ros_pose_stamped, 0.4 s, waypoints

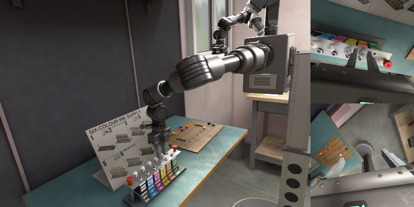R 420 -280 431, 0 -1 -100, -42 -91 0, 110. L 378 587 121, 0 0 -100, -7 -100 0, 28. Base. Camera -133 1209 606, 61 -74 -28, -78 -61 -10
right_pose: {position: {x: 0.4203, y: -0.2799, z: 0.4311}, orientation: {x: 0.976, y: -0.216, z: 0.001, w: 0.003}}
right_gripper: {position: 0.1100}
left_pose: {position: {x: 0.3778, y: 0.5870, z: 0.1208}, orientation: {x: -0.999, y: 0.034, z: 0.000, w: 0.000}}
left_gripper: {position: 0.0281}
base: {forward: 0.0000, left: 0.0000, turn_left: 0.000}

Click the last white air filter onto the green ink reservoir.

right_pose: {position: {x: 0.4201, y: -0.2799, z: 0.4312}, orientation: {x: 0.976, y: -0.216, z: 0.001, w: 0.002}}
left_pose: {position: {x: 0.3783, y: 0.5808, z: 0.1475}, orientation: {x: -0.999, y: 0.038, z: 0.000, w: 0.000}}
base: {forward: 0.0002, left: 0.0000, turn_left: 0.001}
